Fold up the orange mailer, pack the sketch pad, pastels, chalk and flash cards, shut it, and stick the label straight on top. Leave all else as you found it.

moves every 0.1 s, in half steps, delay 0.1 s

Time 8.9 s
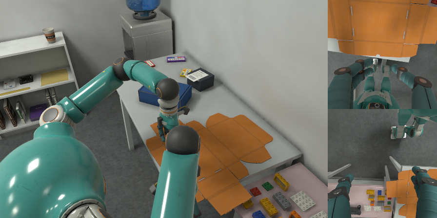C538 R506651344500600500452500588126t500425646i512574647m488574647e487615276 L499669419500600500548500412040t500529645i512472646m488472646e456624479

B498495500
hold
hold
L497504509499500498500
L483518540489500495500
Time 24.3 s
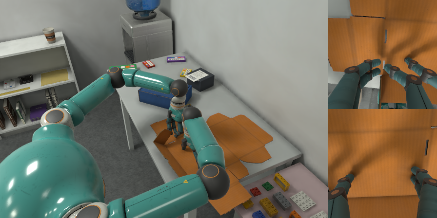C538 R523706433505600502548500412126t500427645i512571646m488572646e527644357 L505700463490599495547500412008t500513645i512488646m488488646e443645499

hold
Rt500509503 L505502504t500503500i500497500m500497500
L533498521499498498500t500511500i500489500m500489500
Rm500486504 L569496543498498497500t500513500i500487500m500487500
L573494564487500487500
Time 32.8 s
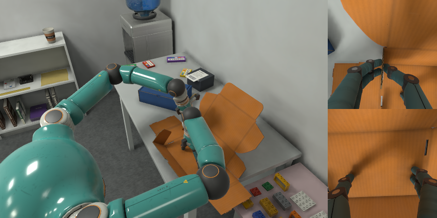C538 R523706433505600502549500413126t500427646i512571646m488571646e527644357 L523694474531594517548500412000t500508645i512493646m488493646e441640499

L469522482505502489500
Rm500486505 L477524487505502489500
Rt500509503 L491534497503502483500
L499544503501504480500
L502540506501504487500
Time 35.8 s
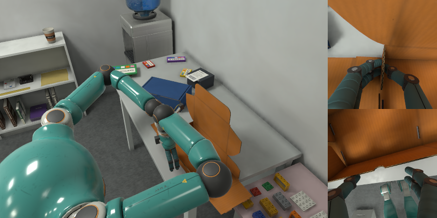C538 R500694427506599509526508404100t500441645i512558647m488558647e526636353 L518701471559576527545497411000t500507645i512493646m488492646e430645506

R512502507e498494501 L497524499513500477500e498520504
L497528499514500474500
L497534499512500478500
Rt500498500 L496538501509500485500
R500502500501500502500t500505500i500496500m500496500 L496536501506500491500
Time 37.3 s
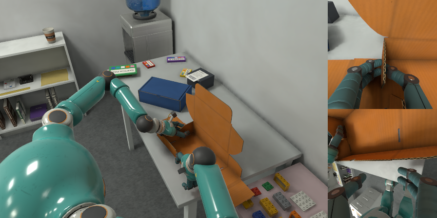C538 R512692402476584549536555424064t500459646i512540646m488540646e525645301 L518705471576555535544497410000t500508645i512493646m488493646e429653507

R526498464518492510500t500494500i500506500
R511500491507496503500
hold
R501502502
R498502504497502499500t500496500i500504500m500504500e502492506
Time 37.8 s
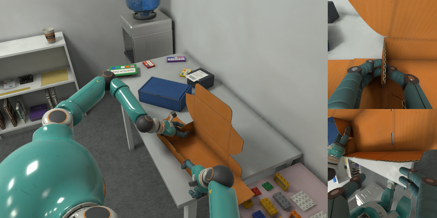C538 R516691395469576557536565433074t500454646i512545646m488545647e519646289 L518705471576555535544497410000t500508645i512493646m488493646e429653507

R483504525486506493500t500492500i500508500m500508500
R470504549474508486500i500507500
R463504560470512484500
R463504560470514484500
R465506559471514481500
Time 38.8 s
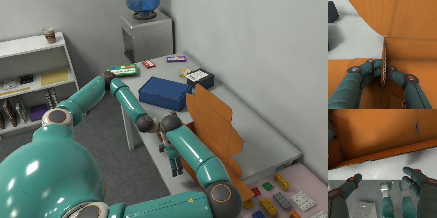C538 R500694421500598518531517406092t500445646i512554647m488554647e529638338 L518705471576555535544497410000t500508645i512493646m488493646e429653507

R502504532485506491500 L501514502495498511500
R504502514 L502506503490496518500
R509500506 L505500504492496520500
R514498507 L506496506492498520500
R515498509 L505492504489498519500
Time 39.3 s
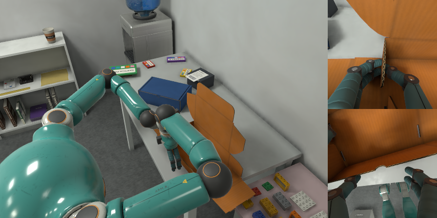C538 R501694427506599509528507404098t500442646i512558647m488558647e526636353 L519704471568565533546497411000t500508645i512493646m488492646e430650507

R515500509 L504490502489498517500
R512500507t500498499 L502498499499498503500e505488497
R508502504 L499506498508500487500
R505502504t500497499 L496516498512500478500
L496522498513500477500
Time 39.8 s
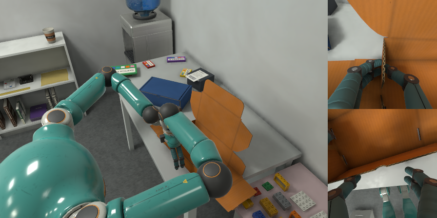C538 R504694428506599509528507404098t500442645i512558647m488558647e526636353 L519703472567566534547497412000t500508645i512493646m488493646e430647506

Rt500497500 L498524497511500483500
R499500498503500501500t500503500i500496500m500497500 L501526497505500489500
R489498483509496506500t500511500i500488500m500489500
R484496465517492511500t500511500m500489500 L500520500
R504498447524490515500t500502500i500498500m500498500 L500520500
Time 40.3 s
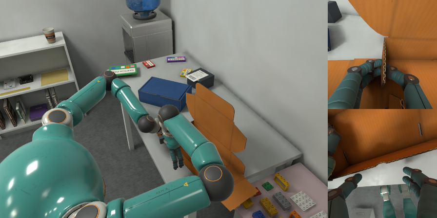C538 R502694426504599514530512405086t500448645i512551647m488551647e527637351 L519705472575555538547497412000t500508645i512493646m488493646e431653507

R530496440529486519500t500512500i500491500m500492500
R544498435530484521500t500498500i500498500m500497500e502524353
R545498434529486519500t500499500i500498500e487520360
R545496437529486519500t500499500i500497500m500497500
R545498437530484521500t500514499i500489499m500488499
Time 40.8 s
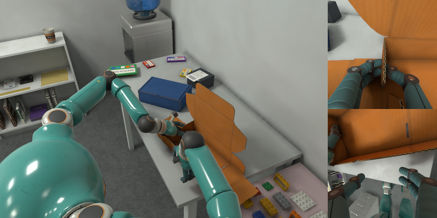C538 R510692409484591539537542417077t500451646i512545647m488545647e529643316 L519705472575555537547497412000t500508645i512493646m488493646e431653507

R546498436532486520500t500503500i500498500m500498500
R543498441528486517500t500498500i500504500m500504500
R527500465518492510500
hold
R501500502500498500500
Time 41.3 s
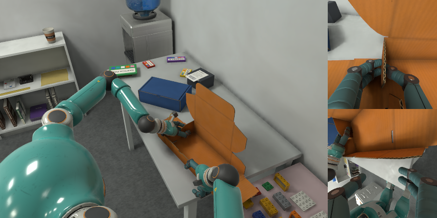C538 R519692396468576557537565434074t500454646i512545646m488545647e520647290 L519705472575555537547497412000t500508645i512493646m488493646e431653507

hold
hold
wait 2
R502502503
hold
hold
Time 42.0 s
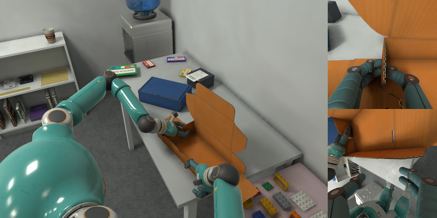C538 R519692396468576556538565434074t500454646i512545646m488545647e520647291 L519705472575555537547497412000t500508645i512493646m488493646e431653507

R501502502
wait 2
R538504506500496500500
R574506514500490500500
R575500527
R558494541
R541490555499500498500e524506558
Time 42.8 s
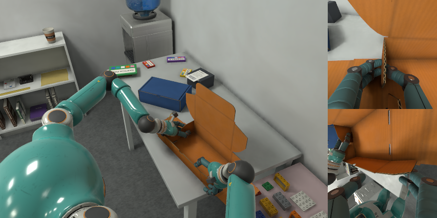C538 R530692399465576555541565436074t500454646i512545646m488545647e524651298 L519705472575555538547497412000t500508645i512493646m488493646e431653507

R526492565e523502564
R509494568e519502562
R492496565e514502553
R479498555e508498538
R471502543e505498526
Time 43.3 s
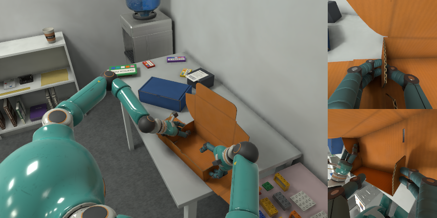C538 R535690415465576554541564436076t500454646i512546646m488546647e530652314 L519705471574555538547497412000t500508645i512493646m488493646e431653506

R464504533e504502521
R463504524m500497500
R462506515
R468504509m500496500
R476504504
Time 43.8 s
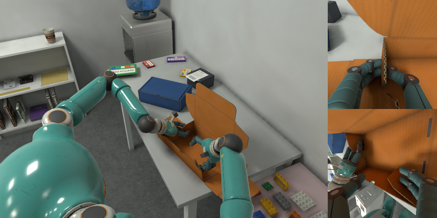C538 R526690423465576554541564436075t500454646i512546646m488547647e531652319 L519705472575555538547497412000t500508645i512493646m488493646e431653507

R490504499
R521500496
R548496490
R555496478
R548498468
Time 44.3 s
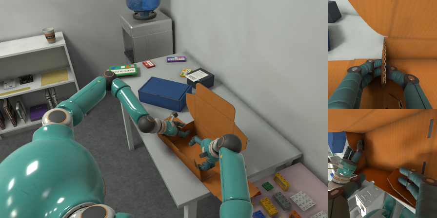C538 R528690423465576554541565436074t500454646i512546646m488544647e530652319 L519705472575555537547497412000t500508645i512493646m488493646e431653507

R539500458m500501500
R527502454
R514502470m500502500
R506502491
hold
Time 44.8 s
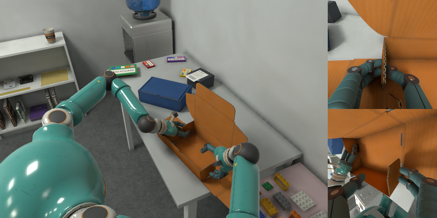C538 R536690412465576554541565436074t500453646i512546646m488544647e529653312 L519705472575555537547497412000t500508645i512493646m488493646e431653507

hold
hold
hold
R519504497500508500500t500505500i500495500m500495500
R537506490502518499500t500512500i500488500m500488500
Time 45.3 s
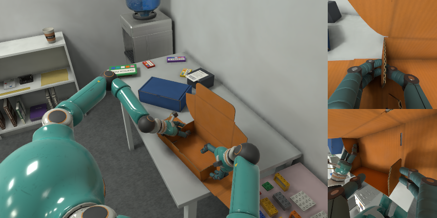C538 R536690412465576554541565436075t500453646i512546646m488545647e529653312 L519705472575555537547497412000t500508645i512493646m488493646e431653507

R544508488502522499500i500488500m500488500
R544508488502520499500t500512500i500488500m500488500
R544508488502520499500t500512500i500488500m500488500
R543508489502522499500t500512500i500488500m500488500
R543508489502522499500t500512500i500488500m500488500
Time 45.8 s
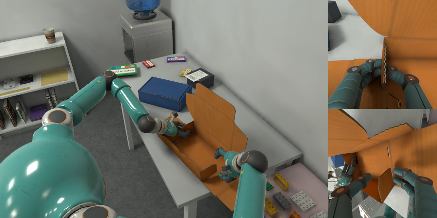C538 R548691409476576561529565430044t500469646i512530647m488530647e528653307 L519705472575555537547497412000t500508645i512493646m488493646e431653507

R543508489501520497500t500505498i500497499m500496499e495494484
R543508489501520497500t500515495i500489497m500489497e496488491
R543506489502520499500t500502500i500499500m500498500e495496489
R546506489503522498500t500510497i500491498m500491498 L498520501501500502500
R543512489502522499500t500495502i500501501m500501501
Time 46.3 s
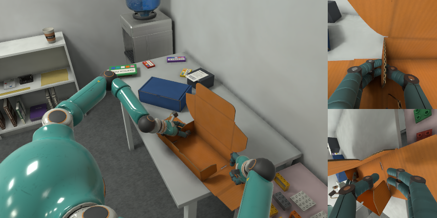C538 R560693406490575565516566427014t500485643i512517645m488517645e527651304 L519705472575555537547497412000t500508645i512493646m488493646e431653507

R544508490502520499500t500504499i500497499m500497499
R546508494502518499500t500494503i500503502m500504502
R550506508502514499500
R550504522499508498500m500503501
R545506535t500498500
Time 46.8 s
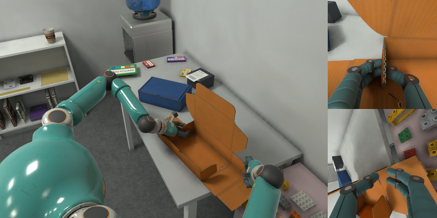C538 R574695405503574567503567426019t500482646i512518647m488517647e528653307 L519705472575555538547497412000t500508645i512493646m488493646e431653507

R533510543
R515518548
R495522547
R478514517
R464506485
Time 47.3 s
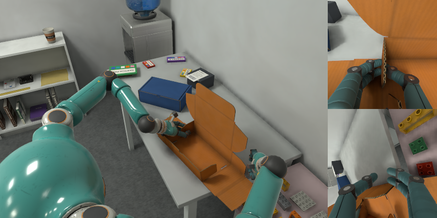C538 R578698415504574567503567426020t500481645i512518647m488518646e530656318 L519705472575555538547497412000t500508645i512493646m488493646e431653507

R448502465
R434502465e482478436
R429502480503496493500e480480441
R430502498507490486500e483488456
R438502512507486481500e489490476
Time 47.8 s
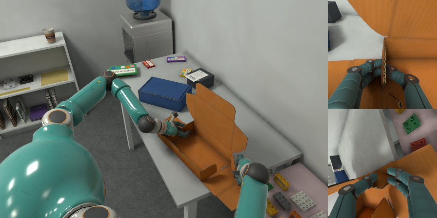C538 R564699409506573568506567426020t500481645i512518647m488518646e526652303 L519705471575555538547497412000t500508645i512493646m488493646e431653507

R450500523508486480500
R457504533508486480500
R464504540508486480500
R474502551510486482500t500499501
R486502555510486482500t500498501
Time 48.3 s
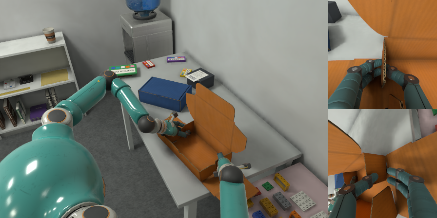C538 R550699416511566574528570434019t500482645i512518647m488518646e525652301 L519705472575555538547497412000t500508645i512493646m488493646e431653506

R502502554510488482500
R511502550509488485500t500498501
R513502537508490487500
R511502524506494491500
R507502514
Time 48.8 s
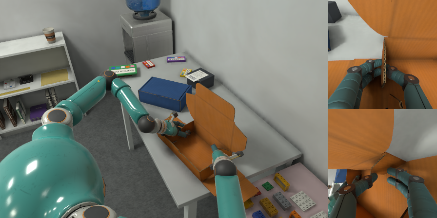C538 R550699429511558581546569444020t500481646i512518647m488518646e528657309 L519705472575555538547497412000t500508645i512493646m488493646e431653506

R503502508
R496500491496504505500t500501499
R492500469492508510500
R493500452491512515500e489476462
R497502445492514520500e487474463
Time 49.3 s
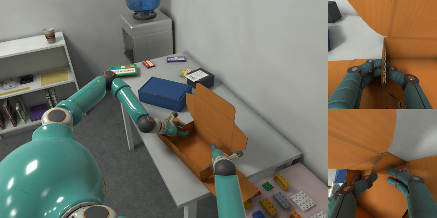C538 R549699428512559580544569442020t500481645i512518647m488518646e528656308 L519705472575555538547497412000t500508645i512493646m488493646e431653506

R509502444490514521500
R523500447490512521500
R534502456490512521500
R537502469490512518500
R523500485493508512500
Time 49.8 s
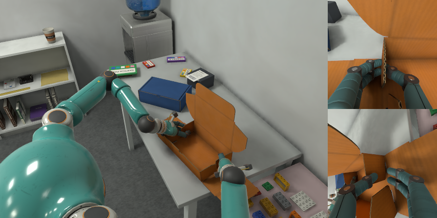C538 R554699412509569572520570431020t500481645i512518647m488518646e525651300 L519705472575555538547497412000t500508645i512493646m488493646e431653507

R509500496
hold
hold
R514500474487486502500t500501500i500498499m500499500
R527496446473470503500t500509497i500492497m500493498
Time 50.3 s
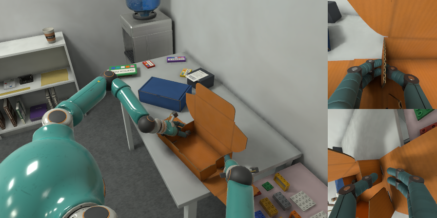C538 R556699408505573568519566427019t500481645i512518647m488518646e525651300 L519705472575555538547497412000t500508645i512493646m488493646e431653507

R530494437469464504500t500502499i500497499m500498499
R527496439469464504500t500509497i500492498m500492498
R528494441469464504500t500498502i500501501m500501501
R529500438469466504500t500503499i500498499m500497499
R530524440475472502500t500496503i500504502m500503502
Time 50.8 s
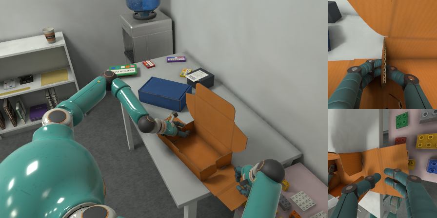C538 R563698390483589542543546422008t500487644i512512645m488513645e527650307 L519705472575555538547497412000t500508645i512493646m488493646e431653507

R529546445481480500500m500502501
R519546466488490500500
R506532491t500498500
R501518502
R501508502500500500500e500496500
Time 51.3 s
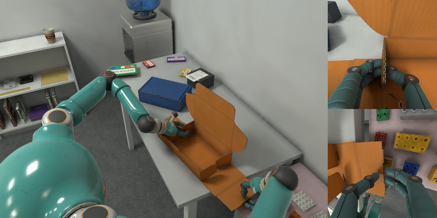C538 R567706382479592533550539422014t500484646i512515647m488515646e528652309 L519705472575555538547497412000t500508645i512493646m488493646e431653507

hold
hold
R499500506
R498498511
R496500512
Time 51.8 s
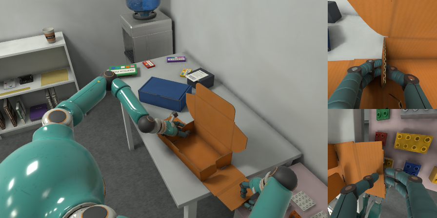C538 R566706383479592533550539422014t500483645i512515647m488515646e528652309 L519705472575555538547497412000t500508645i512493646m488493646e431653507

R497502509
R497500509
R495498511i500499500
R495490511
R495480511i500497499
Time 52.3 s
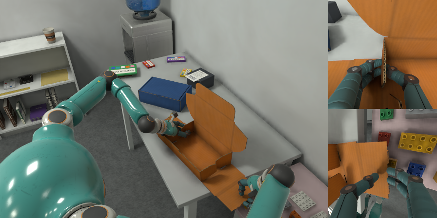C538 R565706385479592532549539422018t500483645i512518648m488518647e528651310 L519705472574555538547497412000t500508645i512493646m488493646e431653507

R494466513i500495498m500496499
R490456518i500494498m500495499
R486456526i500493498m500493499
R483460533i500492498
R479466538m500492498
